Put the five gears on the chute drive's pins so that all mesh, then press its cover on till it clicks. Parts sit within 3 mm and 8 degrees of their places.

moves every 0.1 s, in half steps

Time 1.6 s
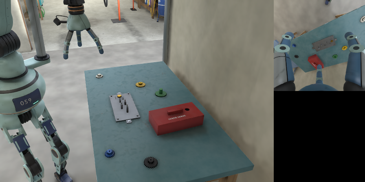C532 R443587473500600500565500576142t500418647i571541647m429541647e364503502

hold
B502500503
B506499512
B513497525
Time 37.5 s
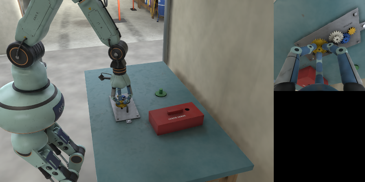C532 R480650472499600499570501571019t500482647i515509647m484508647e432515480

hold
Rt500503499i497498499m503498499
Rt500501500i499500500m501500500
Rt500498500i502501500m498501500
Rt500497500i503502500m497501500
hold
Rm498501500
R500496500
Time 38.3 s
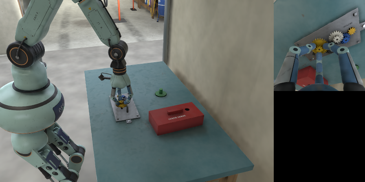C532 R480650472499600499570501571024t500480647i517510647m482509647e432515480

R502488500
R513478508
R535476525500502500500
R557480542m501500500
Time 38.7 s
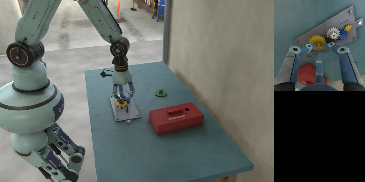C532 R483646474500600499571501571026t500479647i518511647m481510647e431515481

R574486552502502500500
R582490555502502500500
R583492557500504500500
R583494557
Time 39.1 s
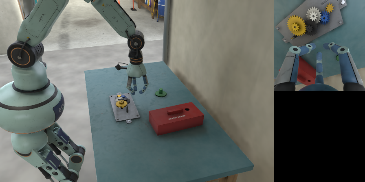C532 R500644486499600499572502569025t500479647i518511647m482510647e439520486

R583496557500502498500
R583500557502502498500
R583504557502502498500
R578510552502502498500
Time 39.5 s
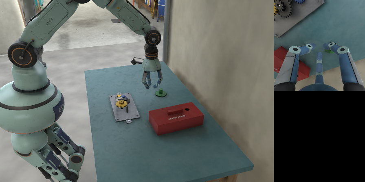C532 R518644498499600500573501568025t500479647i518511647m482510647e448530492

R570516547500502498500
R554522537500502498500
R529526522
R511520507
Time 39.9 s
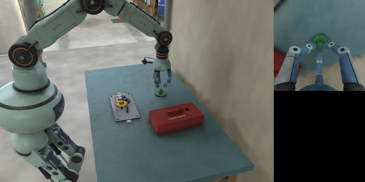C532 R530648507499600500574501567025t500479647i518511647m482510647e456541496

R504510501
hold
hold
hold
R498508500
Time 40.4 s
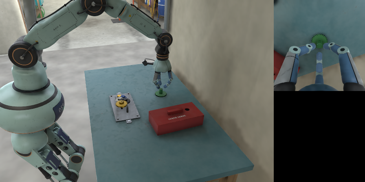C532 R530649507500600500574500567025t500479647i518511647m482510647e457542496

R498516500
R500526500
R502532500
R502532500
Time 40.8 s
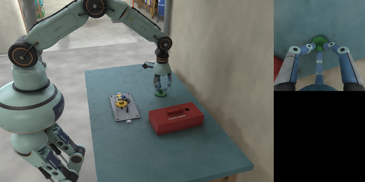C532 R530655507499600500574500567025t500479647i518511647m482510647e458545496

R500528500
R498522500
R500512500
hold
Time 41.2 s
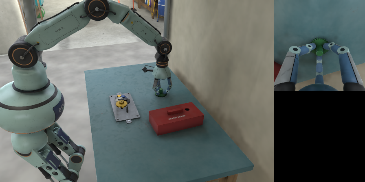C532 R530659507500600500574500567025t500479647i518511647m482510647e459547496

hold
Rt500506500i496497500m505497500
hold
Rt500506500i495497500m505497500
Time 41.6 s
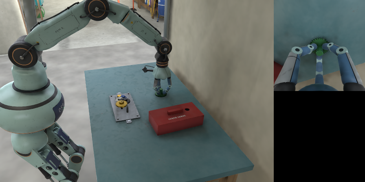C532 R530659507500600500574500567017t500484647i515509647m486508647e459547496

Rt500506500i495497500m505497500
Rt500501499i495497499m501500499
Rt500504497i496497497m505497497
Rt500506497i494496496m507496496
R496492498i495497497
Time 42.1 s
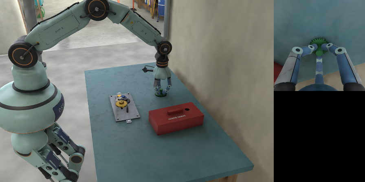C532 R530659507500600500574500567014t500485647i513507646m487507647e459547496

R491476493t500505498
R471464474500502498500
R450460453500504500500m506496497
R437458439500504500500
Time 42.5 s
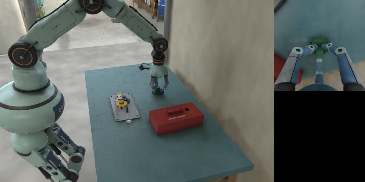C532 R524653501500600500575500566014t500486647i513508647m487507647e454538493

R434464435500504500500
R430468432500504502500
R426468430500504502500
R426470430500504502500
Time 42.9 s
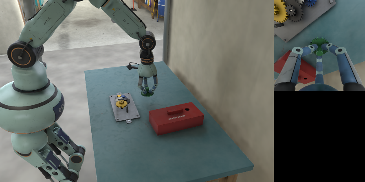C532 R509645487501600500577499564014t500486647i513508647m487507647e443525486

R426472430500504502500
R428478430500504502500
R430484432500504502500
R439494440500504502500
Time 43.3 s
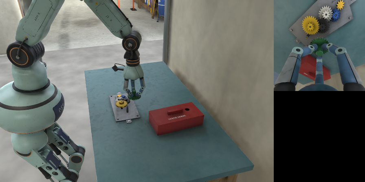C532 R494640472501600501579499562014t500486647i513508647m487507647e432516480

R452506453
R471518472
R489522491
R498516500
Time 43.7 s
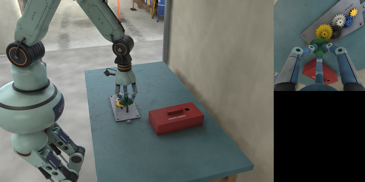C532 R487643465500600501579499561014t500485647i513508647m487507647e430515477

R500506500
hold
hold
hold
R502504500498500500500
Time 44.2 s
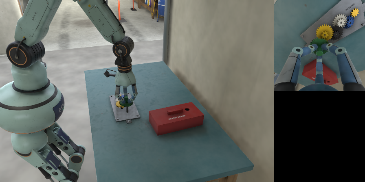C532 R487644465500600500579500561014t500485647i513508647m487507647e431515477

R504506499
R504508499
R502510500
R500510500
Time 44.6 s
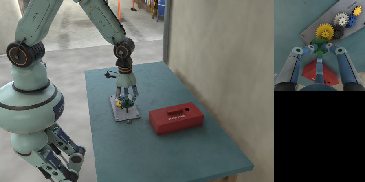C532 R487646465500600500579500561014t500485647i513508647m487507647e432516477

R500510500
R500510500
R500510500
R500510500
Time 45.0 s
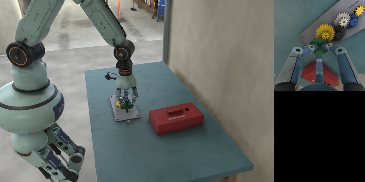C532 R487648465500600500579500561014t500485647i513508647m487507647e434517477

R500506500
R500504500
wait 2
Rt500502499i497499499m503498499
Rt500499500i500499500m501500500
Rt500498500i502501500m498501500
Rt500496500i504502500m496502500
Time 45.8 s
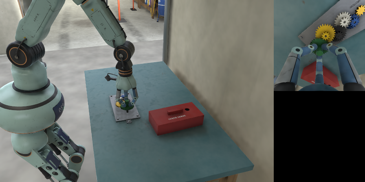C532 R487649465500600500579500561015t500484647i514508647m487508647e434517477

Rt500490500i509505500m491505500
Rt500489500i510506500m490506500
Rt500490500i509506500m490506500
Rt500493500i507504500
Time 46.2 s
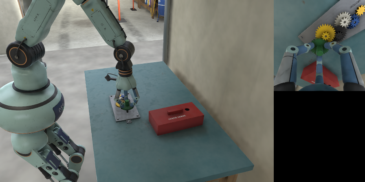C532 R487649465500600500579500561036t500474647i522513646m478513646e434517477

R500492500
R500478500t500501499i499499499m502499499
R502464498500498500500t500507498i493496498m507496498
R508456497500494500500
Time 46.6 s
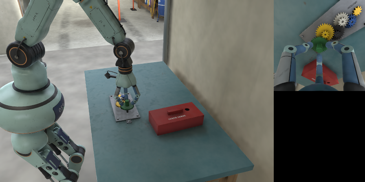C532 R487644465500600500579500561038t500473646i524514645m477513646e432515477

R532460490500480500500t500499501i501501501m499501501
R561470480500460502500t500501500i499499500m502499500
R584482473500446502500t500497501i503502501m497502501
R595486468500438500500t500502499i497498499m503498499
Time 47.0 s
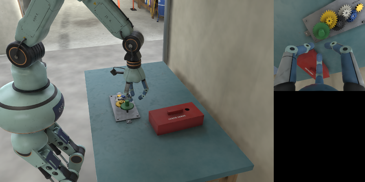C532 R499638461499600500560501580033t500475646i522512645m479512646e435518476

R597490466500436500500t500502500i496498499m504498499
R597494468500436498500
R599496468500436498500t500502500
R601498467498434498500t500498501i503502502m496502502
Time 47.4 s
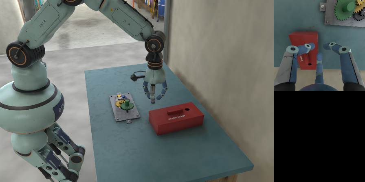C532 R520636454499600500516500599027t500477646i518511645m483510645e447530472

R595502468498438498500t500498501
R584506473500444498500
R563512478500458498500
R538518487498476498500
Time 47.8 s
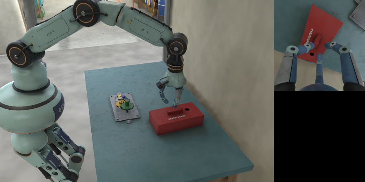C532 R538637448499600500475500597033t500475646i521512647m479512647e458547468

R517514494498488498500
R506506499
hold
hold
hold
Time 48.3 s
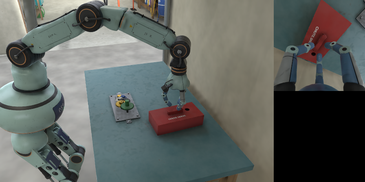C532 R541639447500600499470501595034t500475646i522513647m479512647e460550467

R500512502502500500500
R499524504
R499530504
R502530502
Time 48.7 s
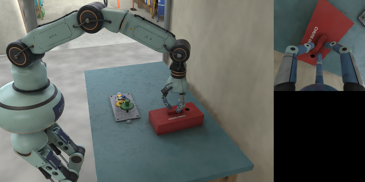C532 R540643448500600500470500595034t500475646i522513647m479512647e460552467

R500526500
R500518500
R500508500
hold
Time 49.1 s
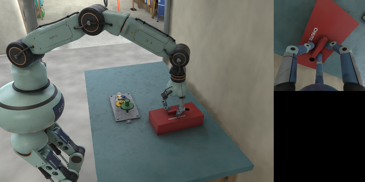C532 R540647448500600500470500595034t500475646i522512647m479512647e461554467

hold
Rt500510500i491495500m504497500
hold
Rt500505500i495497500m505497500
Ri496497500m505498500
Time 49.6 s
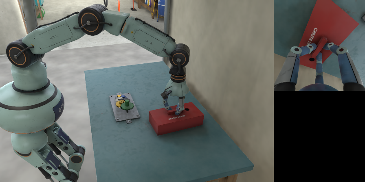C532 R540647448500600500470500595022t500482647i516510647m482510647e461554467

Ri499499500m505498500
Rt500509497i491494496m508495496
Rt500516492i482490489m515491490
Rt500521489i476486484m520487486
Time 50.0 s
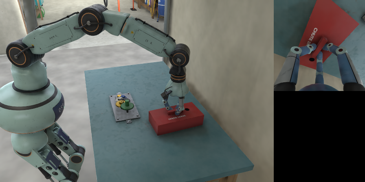C532 R540647448500600500470500595015t500483646i512509646m488509645e461554467

R500492502t500519490i482487487m515488489
R500476502t500519490i488486490m511487491
R493450505500506500500t500518491i491486492m509487492
R481422510500518502500i492485492
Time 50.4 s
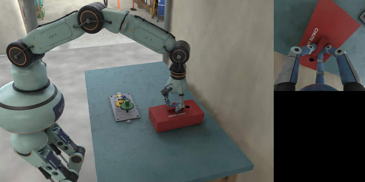C532 R540642448500600500472500596009t500484646i506508643m492508643e460551468

R459410521500534502500m508486493
R435424536500552502500i493485492m507487493
R417446546500566502500i494485493m506487494
R409462551500574502500t500518491i495485494m505487495
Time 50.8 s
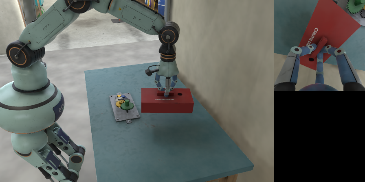C532 R528627455500600500507500600009t500483646i506507643m492507643e449532472

R404474552500578502500i496486495m504487495
R404484552499580504500i497486495m503488495
R404490552499580504500t500517491i499486496m501489496
R402496552499580504500t500516492i501487497m500490497
